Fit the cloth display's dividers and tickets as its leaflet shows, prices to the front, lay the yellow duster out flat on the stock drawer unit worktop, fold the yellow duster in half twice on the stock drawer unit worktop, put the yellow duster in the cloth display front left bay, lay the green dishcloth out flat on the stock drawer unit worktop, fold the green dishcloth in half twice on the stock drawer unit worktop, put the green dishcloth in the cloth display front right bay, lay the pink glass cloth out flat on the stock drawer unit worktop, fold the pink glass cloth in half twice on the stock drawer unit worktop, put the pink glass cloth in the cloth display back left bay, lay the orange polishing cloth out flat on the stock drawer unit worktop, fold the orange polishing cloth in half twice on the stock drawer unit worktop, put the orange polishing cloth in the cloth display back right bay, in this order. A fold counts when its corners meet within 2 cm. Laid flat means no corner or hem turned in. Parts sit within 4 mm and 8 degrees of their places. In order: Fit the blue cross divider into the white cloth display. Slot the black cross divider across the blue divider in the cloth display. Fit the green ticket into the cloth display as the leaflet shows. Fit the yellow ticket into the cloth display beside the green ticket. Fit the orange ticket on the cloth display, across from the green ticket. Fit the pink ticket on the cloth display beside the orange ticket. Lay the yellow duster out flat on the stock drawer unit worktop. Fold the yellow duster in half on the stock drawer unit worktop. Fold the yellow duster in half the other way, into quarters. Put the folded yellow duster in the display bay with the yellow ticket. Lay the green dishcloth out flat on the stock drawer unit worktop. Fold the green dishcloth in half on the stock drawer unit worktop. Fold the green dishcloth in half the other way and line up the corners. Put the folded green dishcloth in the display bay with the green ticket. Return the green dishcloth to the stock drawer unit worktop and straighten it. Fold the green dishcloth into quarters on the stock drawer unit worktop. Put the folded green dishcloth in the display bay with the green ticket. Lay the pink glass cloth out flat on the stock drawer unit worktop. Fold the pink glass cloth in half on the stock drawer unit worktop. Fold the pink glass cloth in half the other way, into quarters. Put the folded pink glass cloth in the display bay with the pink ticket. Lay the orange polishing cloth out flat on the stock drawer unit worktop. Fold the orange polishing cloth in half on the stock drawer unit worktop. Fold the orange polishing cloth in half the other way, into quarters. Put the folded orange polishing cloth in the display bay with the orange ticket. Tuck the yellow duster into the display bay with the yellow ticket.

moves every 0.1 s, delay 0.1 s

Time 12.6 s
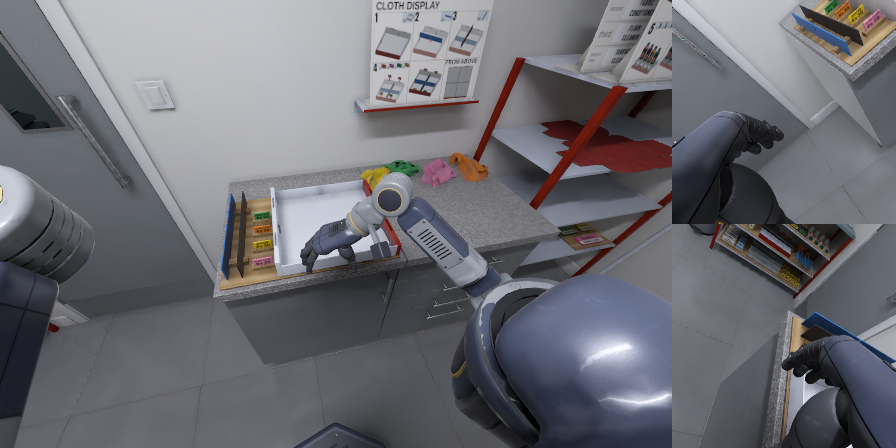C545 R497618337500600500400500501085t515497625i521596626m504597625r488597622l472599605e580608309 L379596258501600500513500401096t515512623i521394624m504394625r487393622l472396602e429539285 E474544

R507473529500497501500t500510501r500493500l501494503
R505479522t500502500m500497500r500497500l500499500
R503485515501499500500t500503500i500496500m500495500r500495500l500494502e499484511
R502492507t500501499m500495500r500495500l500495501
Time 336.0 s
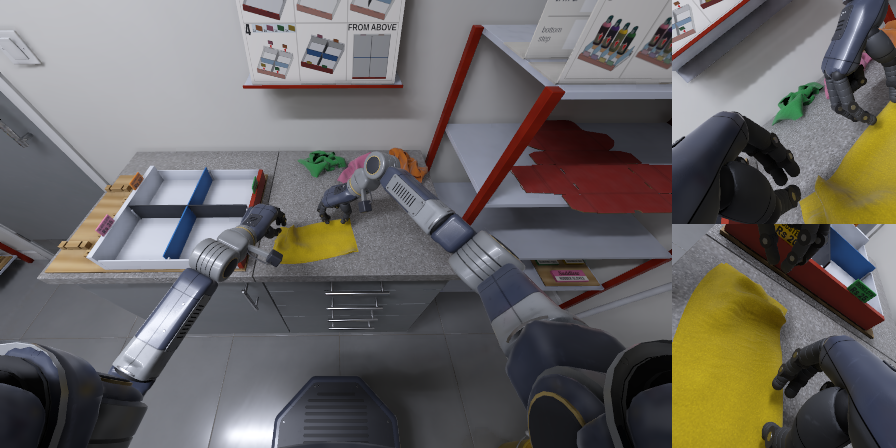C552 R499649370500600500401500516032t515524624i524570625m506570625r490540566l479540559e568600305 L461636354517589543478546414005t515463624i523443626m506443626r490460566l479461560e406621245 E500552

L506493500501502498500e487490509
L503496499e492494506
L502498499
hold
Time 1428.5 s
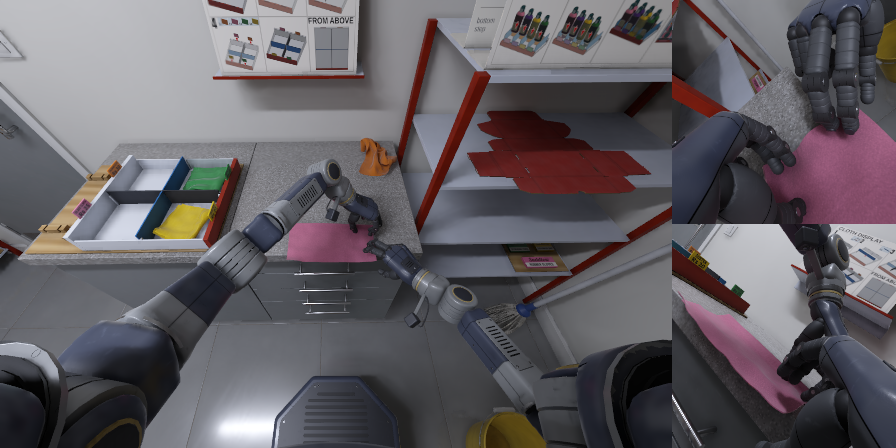C552 R528658339454573550450432554066t515507624i524587625m507587625r490540566l479539560e594621232 L520655364500600500400500506031t515476625i523430626m507430625r490460566l479461559e453600305 E500552

L501486500i501500499
L503485502
L505485504
L505489504i500499500
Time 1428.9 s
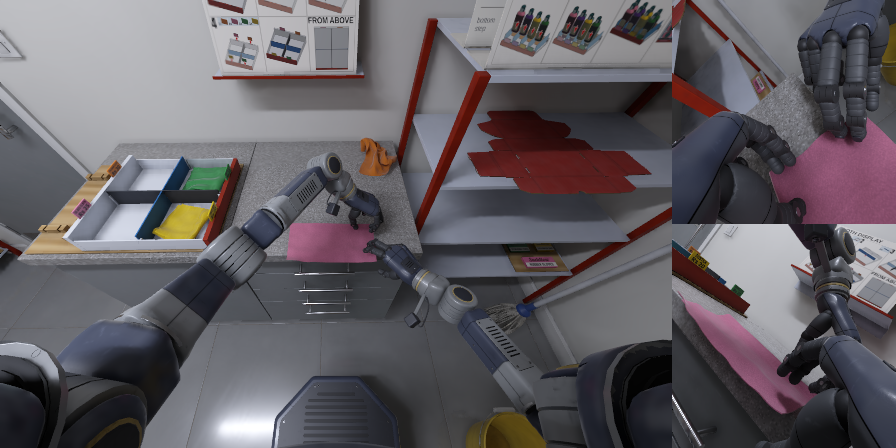C552 R528657339454573550450432554066t515507624i524587625m507587625r490540566l479539560e594621231 L521649365501600499400501506031t515476625i524430625m507430625r490460566l479461559e454597307 E500552

L503492503
hold
L500498499
hold
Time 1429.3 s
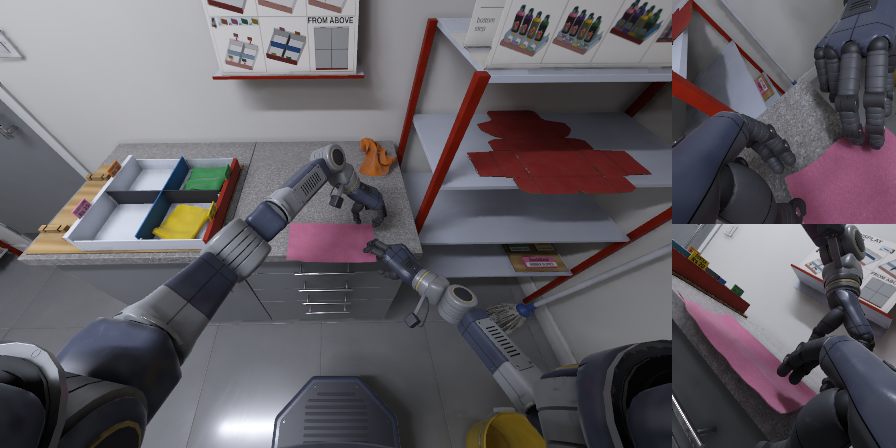C552 R528658339454573550450432554066t515507624i524587625m507587625r490540566l479539560e594621231 L523647367500600499400501506031t515476625i524430625m507430625r490460566l479461559e456595308 E500552

hold
R500501501t500501500i500499500m500499500
R500503502t500503500i500497500m500497500
R500505502t500507500l500500499
R501506503t500502500l500499500
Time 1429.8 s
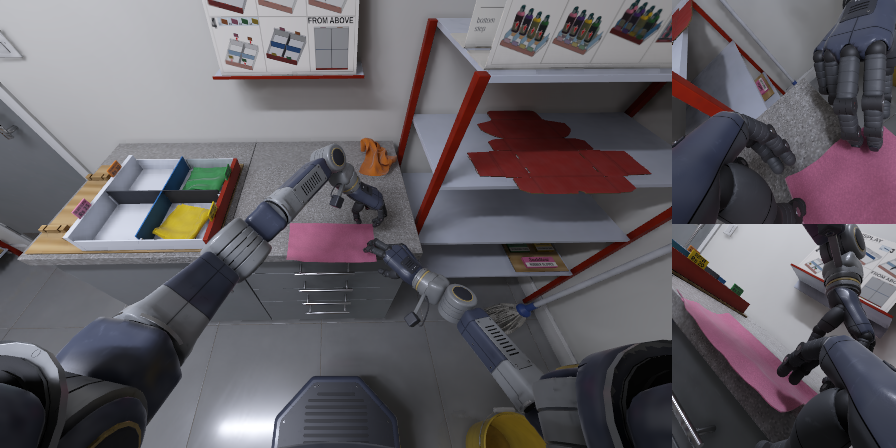C552 R528659340454573550450432554062t515508624i524585625m507586625r490540566l479539560e593622232 L523647367500600499400501506031t515476625i524430625m507430625r490460566l479461559e456595308 E500552

R501506502
R500507500
R499506499
R500504499l500501500
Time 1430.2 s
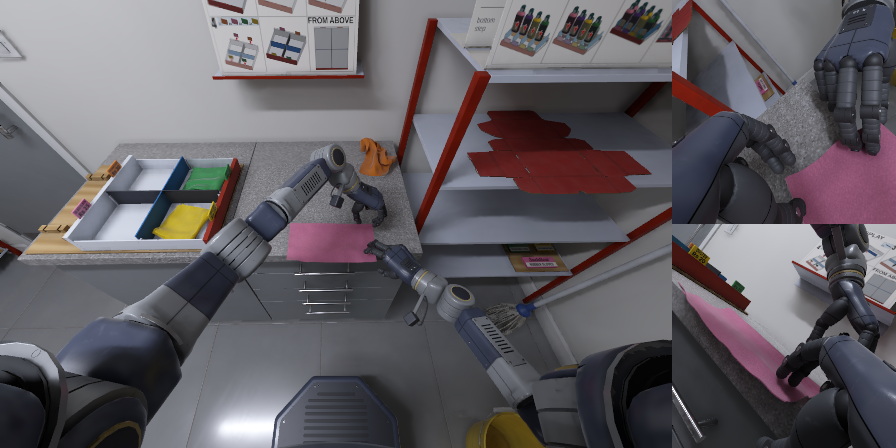C552 R529662341454573550450432554060t515510624i524584625m506585625r490540566l479538560e590623232 L523647367500600499400501506031t515476625i524430625m507430625r490460566l479461559e456595308 E500552

hold
hold
R499500499
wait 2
R499501499
Rm500499500
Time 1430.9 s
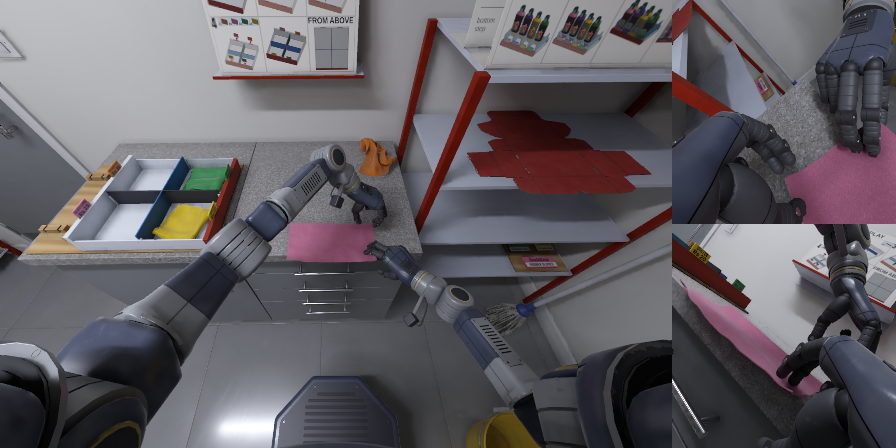C552 R529662341454573550450432554061t515510624i524585625m507585625r490540566l478539560e590624232 L523647367500600499400501506031t515476625i524430625m507430625r490460566l479461559e456595308 E500552

hold
R499501499m499498501
Ri499498500
R499501497
R499501495
R499501495i500498500
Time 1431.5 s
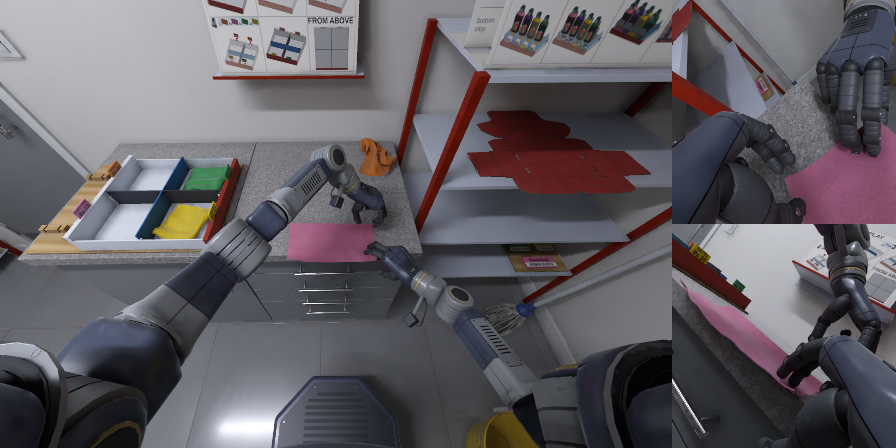C552 R529662341454573550451432554061t515510624i523585625m506586626r490540566l478539560e589624232 L523647367500600499400501506031t515476625i524430625m507430625r490460566l479461559e456595308 E500552

R500501495m501497499
Rm501496499
hold
Ri501499500
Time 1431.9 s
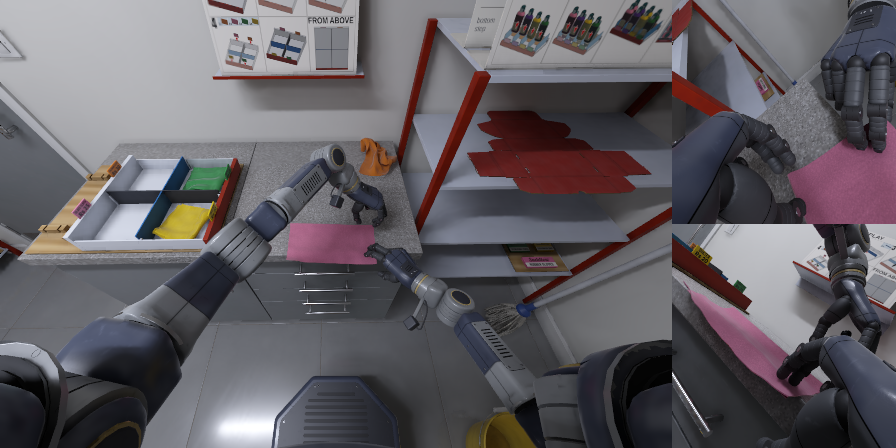C552 R529663339454573550451432554060t515510624i524584625m506585625r490540566l478539560e590623231 L523647367500600499400501506031t515476625i524430625m507430625r490460566l479461559e456595308 E500552

Rm500496500
hold
R499497499
R498492500t500504500i500496500m500494500e509496504
R498490502500501500500i499498500m500499500e510495506
R498491503t501512499i499494499m500497499r500500498l501500498
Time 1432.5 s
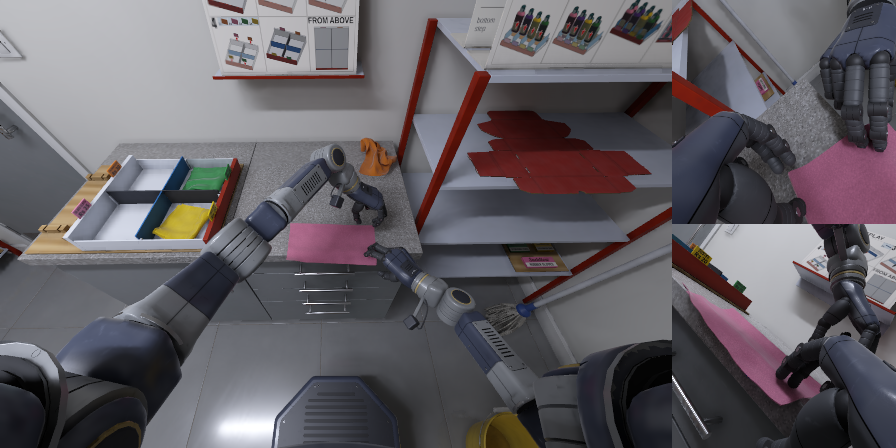C552 R529661339454573550450432554057t515510624i524582625m506582625r490540566l478539560e591622231 L523647367501600499400501506031t515476625i524430625m507430625r490460566l479461559e456595308 E500552

R498495502t500502500i500498500m500498500r500499500l501500500
Rt500498500i500501500m500499500r500500501
R499499499i500502500r500500501l500500501
Ri500501500m500501500
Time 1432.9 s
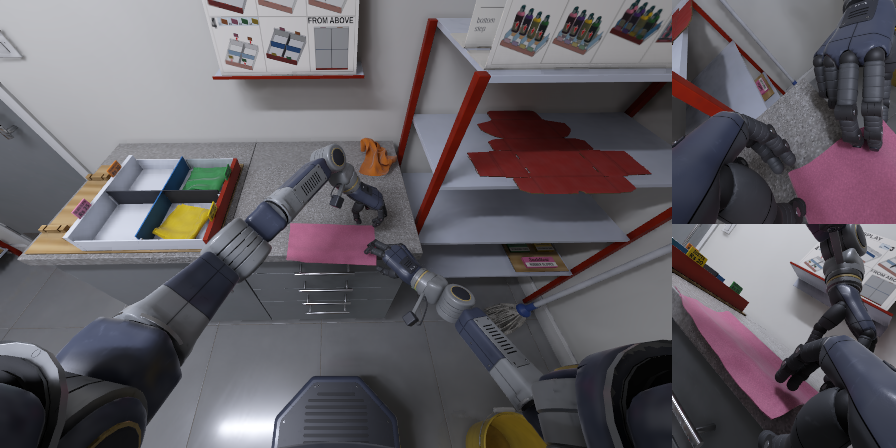C552 R528659341454573550451432554052t515513624i524580625m506580625r490540566l479539560e593622232 L523647367500600499400501506031t515476625i524430625m507430625r490460566l479461559e456595308 E500552

Rt500504500i500496500m500496500
R498497500t500505500i500495500m500495500
R497495501t500509500i500492500m500492500
R496496501t500504500i500496500m500495500
R496497500t500507500i500493500m500495500
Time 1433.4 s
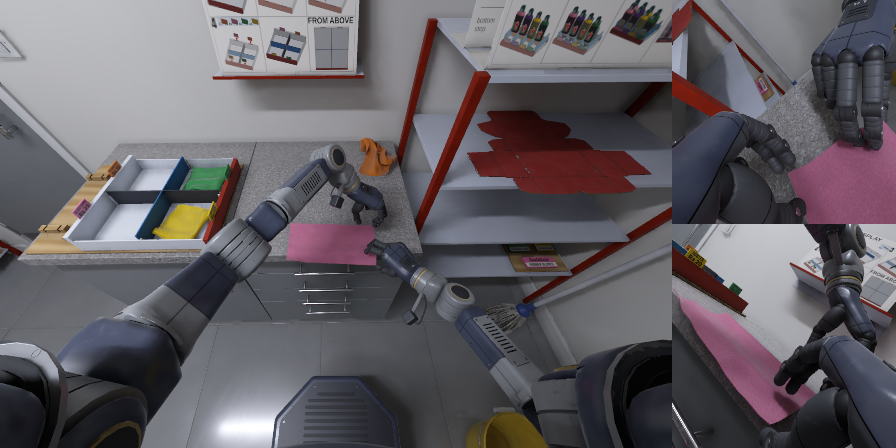C552 R527658341454573550451432554037t515521624i524573625m506572625r490540566l479539560e593621233 L523647367500600499400501506031t515476625i524430625m507430625r490460566l479461559e456595308 E500552

R497497500t500508500i500496500m500495500
R497497499t500507500i500492500m500492500
R497498499t500506500i500496500m500495500
R497498499t500507500i500493500m500492500
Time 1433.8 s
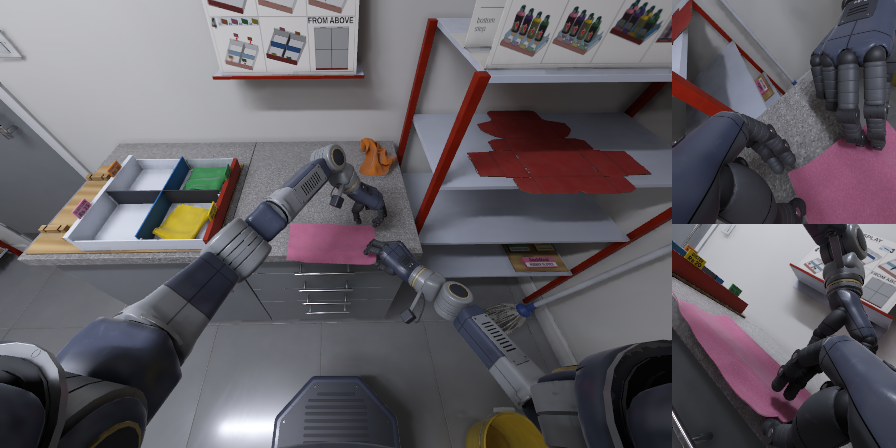C552 R526657341454573550451432554024t515528624i524566625m506566625r490540566l479539560e594621234 L523647367500600499400501506031t515476625i524430625m507430625r490460566l479461559e456595308 E500552

R497498499t500506500m500495500
R497499499i500495500m500495500
Rt500504500i500495500m500496500
Rt500501500i500499500m500499500
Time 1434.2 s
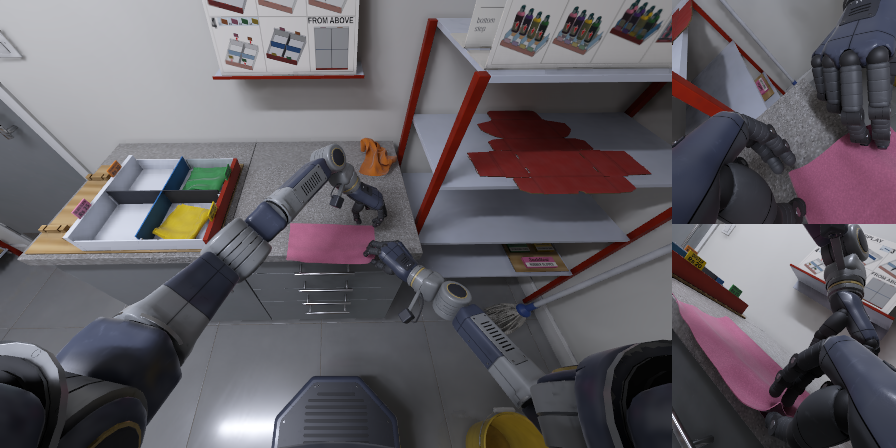C552 R525657341454573550451432554010t515534624i524560625m506559625r490540566l479539560e594621234 L523647367500600499400501506031t515476625i524430625m507430625r490460566l479461559e456595308 E500552

Rt500508498i499497499m500496499r500500498l500500498
Rt500505500i500495500m500495500r500501500l500499500
R499499499i500496500r500500501
Rt500502501i500496500m500496500r500500501l500500501
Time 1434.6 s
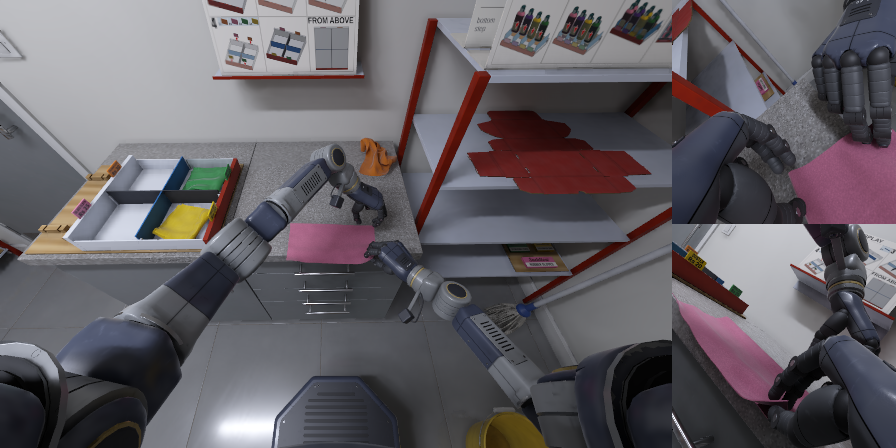C552 R525657341454573550451432554001t515540624i523556625m506555625r490540565l479539559e594621234 L523647367500600499400501506031t515476625i524430625m507430625r490460566l479461559e456595308 E500552

Rt500504500i500495500m500495500
Rt500506500m500495500
Rt500507499i500495499m500494499
Rt500505498i499497499m500497498
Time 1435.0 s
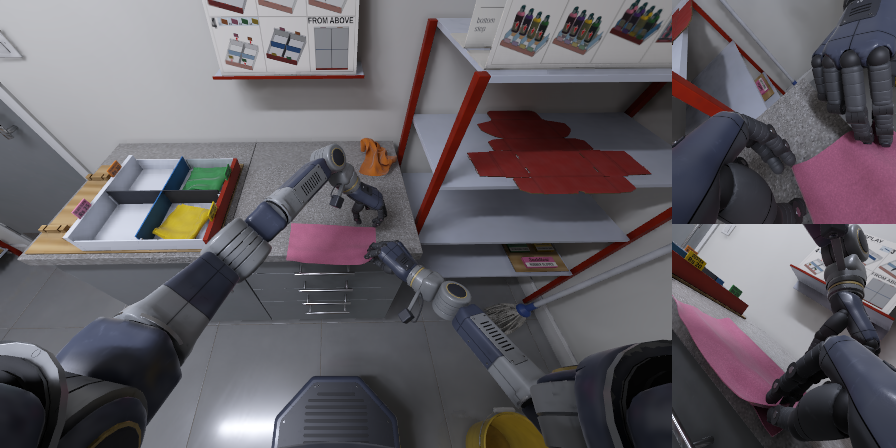C552 R525656341454573550451432554000t515540626i524552626m507552627r490540566l479539560e594621234 L523647367500600499400501506031t515476625i524430625m507430625r490460566l479461559e456595308 E500552

R499500499t501514495i498493498m499492496r500500498l500500499
Rt502522491i497489496m498488494r500500497l501500497
Rt502526489i497487495m498487493r500500497
Rr500500497l501501497
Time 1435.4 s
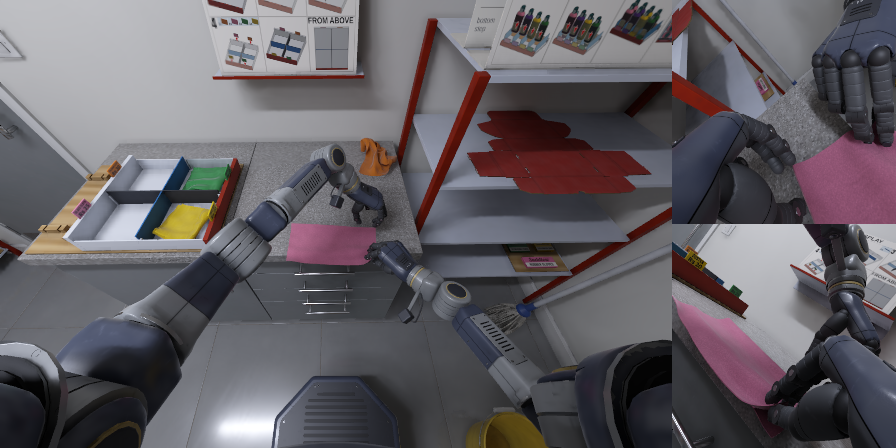C552 R525656341454573550451432554000t514541625i525550626m504551626r490540563l479539557e594621234 L523647367500600499400501506031t515476625i524430625m507430625r490460566l479461559e456595308 E500552

Ri496489495r500500497l501500497
Rr500500497l500500498
Rr500500497l500500498
Rt504522491i496491496r500501497l500500498
Rr500500498
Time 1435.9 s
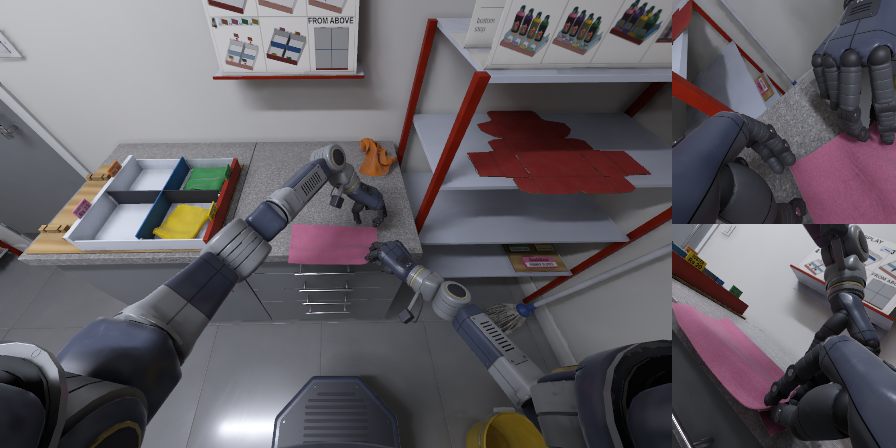C552 R525656341454573550451432554000t513543624i525549625m501550626r490540559l479540554e594621234 L523647367500600499400501506031t515476625i524430625m507430625r490460566l479461559e456595308 E500552

R500501498t504514494i497495498m504493496r500500501l500500501
R502501496t503504498i499501499m505499498r500498503l500499502
R503501494t502488500i500513500m503510499r500500506l500500505
R503501493t501494501i500505500m501503500l500500504
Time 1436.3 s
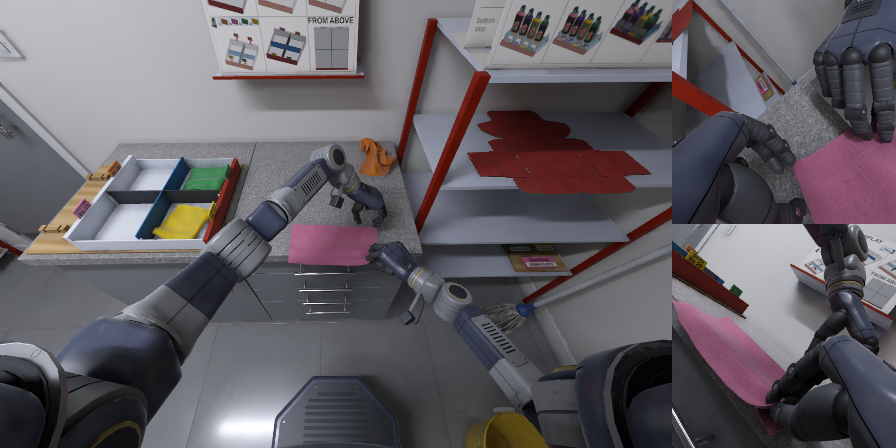C552 R526657340454573550451432554000t515543623i524554625m506554625r491539562l479539556e594621232 L523647367500600499400501506031t515476625i524430625m507430625r490460566l479461559e456595308 E500552

R502502495t500485501i499511500m501511500
R501503497t500494500i500504500m501505500r500500502l500500502
R498503500t500489500i500511500m500512500
R496502503t500498500i500502500m500502500
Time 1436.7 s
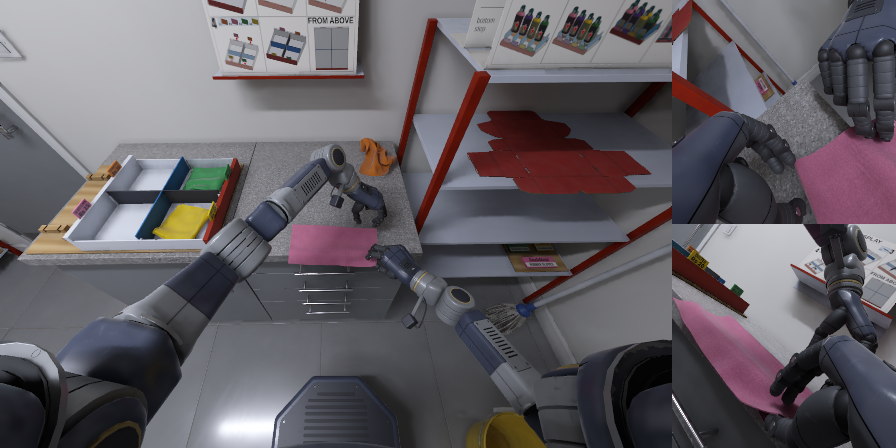C552 R527658339454573550451432554017t515531624i524563625m507563625r491540565l479539559e593621231 L523647367500600499400501506031t515476625i524430625m507430625r490460566l479461559e456595308 E500552

R494502505t500491500i500509500m500509500
R493501505t500497500i500502500m500502500
R493500504t500489500i500510500m500511500
R494500504t500497500i500502500m500502500
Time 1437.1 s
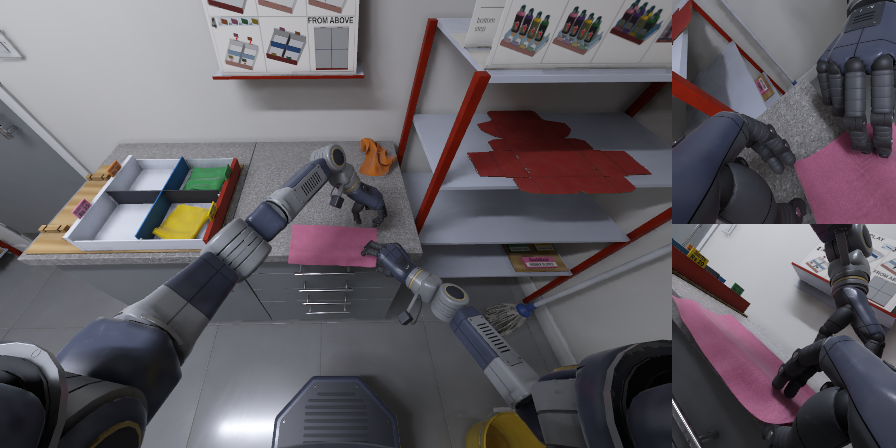C552 R524659342454573550451432554034t515522624i524571626m507571625r491540566l479539559e591623234 L523647367500600499400501506031t515476625i524430625m507430625r490460566l479461559e456595308 E500552

R495500503t500490500i500510500m500509500
R496500501t500490500i500510500m500510500
hold
R499499500
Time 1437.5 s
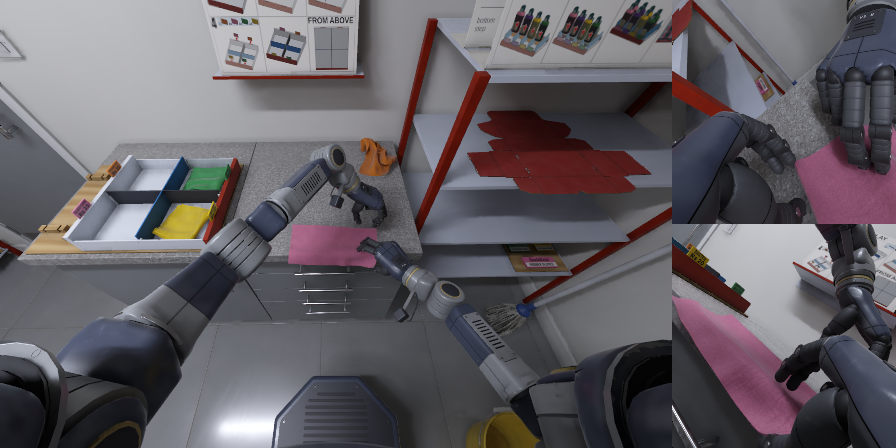C552 R523659343454573550451432554054t515512625i524582626m507581626r491540566l479539559e591624235 L523647367500600499400501506031t515476625i524430625m507430625r490460566l479461559e456595308 E500552

hold
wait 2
R500499498t500497500i500503500m500503500
R500499497t500496500i500504500
R500499497t500495500i500505500m500504500
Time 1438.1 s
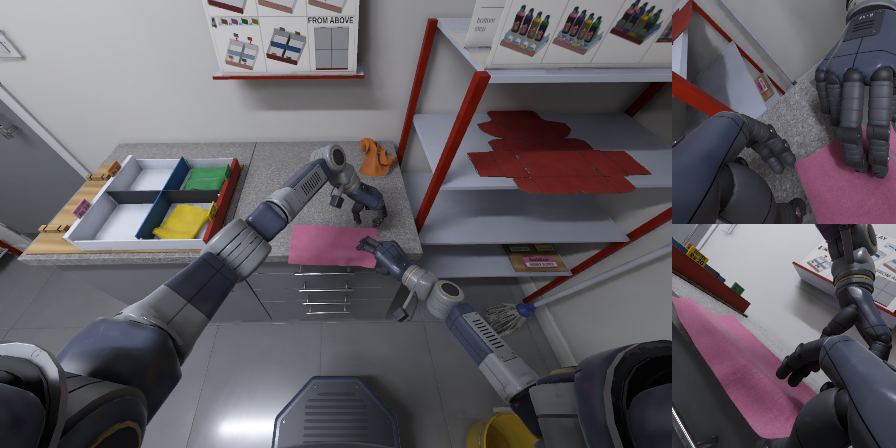C552 R523659343454573550451432554062t515508625i524585626m507586625r491540566l479539559e591623235 L523647367500600499400501506031t515476625i524430625m507430625r490460566l479461559e456595308 E500552

R500499497t500496500i500504500m500504500
R500499497t500496500i500504500m500504500
R500499497
hold
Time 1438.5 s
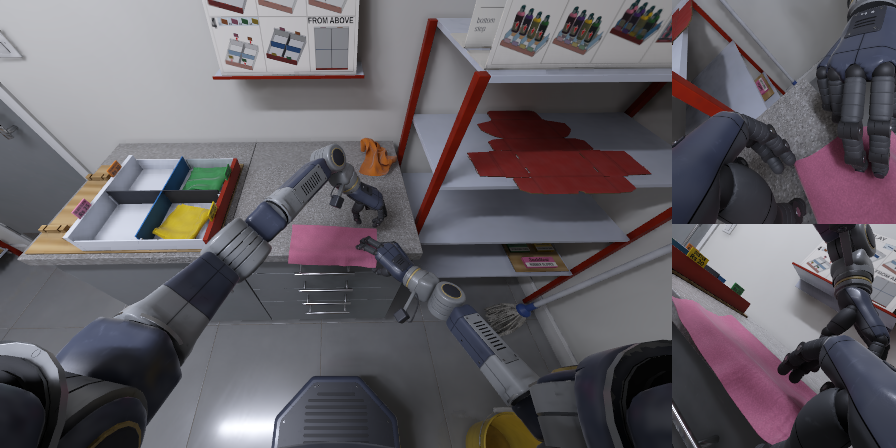C552 R524659342454573550451432554072t515503625i524591626m507590625r491540566l479539559e591623234 L523647367500600499400501506031t515476625i524430625m507430625r490460566l479461559e456595308 E500552

hold
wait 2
L498501497
L497503494i500501500
L497505492
